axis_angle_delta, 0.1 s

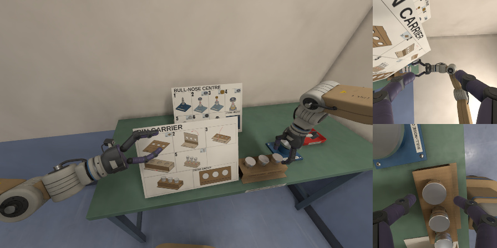R 488 -399 106, 1 0 -100, -100 0 -1, 60, tips 0 -39 146, 0 38 147. L 374 113 289, 57 -82 0, 0 0 100, 64, tips 0 40 146, 0 -40 147. Base. Head 3 41. Camera 102 4 611, 75 4 -66, 5 -100 0

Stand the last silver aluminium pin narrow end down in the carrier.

right position: -1.3 0.0 4.5; rotation: 0.25 0.96 -0.11 0.3; gripper: 6.0; thumb: 0.0 0.0 0.0; index: 0.0 0.0 0.0
left position: 0.0 0.0 0.0; rotation: 0.94 0.22 0.28 0.1; gripper: 6.4; thumb: 0.0 0.0 0.0; index: 0.0 0.0 0.0
base: 0.0 0.0 0.0
